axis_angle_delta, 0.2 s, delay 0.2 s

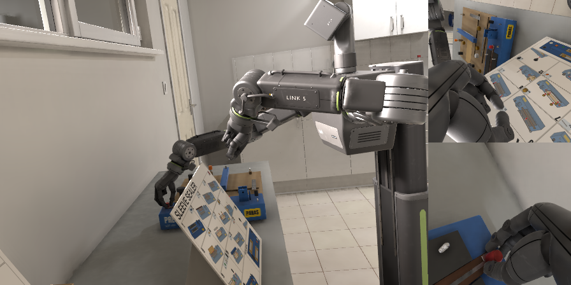R 670 -172 78, 0 0 -100, 94 34 0, 9, tips 12 28 104, 21 49 106, 5 50 105, -8 36 49, -18 35 44. L 473 270 308, 57 -2 -82, 33 92 21, 0, tips 15 -31 90, 16 -48 92, 5 -37 63, -9 -34 56, -18 -33 50. Base. Camera 572 1226 535, -7 -98 -18, -99 9 -13

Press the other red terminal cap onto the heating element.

right position: 0.0 0.0 -0.2; gripper: 1.6; thumb: 0.0 -0.3 0.0; index: 0.0 0.3 0.0; middle: 0.0 0.4 0.0; ring: 0.0 0.0 0.0; little: 0.0 0.0 0.0
left position: 0.0 0.0 0.0; rotation: 1.00 0.10 0.03 0.1; gripper: 0.1; thumb: 0.0 0.0 0.0; index: -0.1 0.0 0.0; middle: 0.0 0.0 0.0; ring: 0.0 0.1 0.0; little: 0.0 0.0 0.1
base: 0.0 0.0 0.0
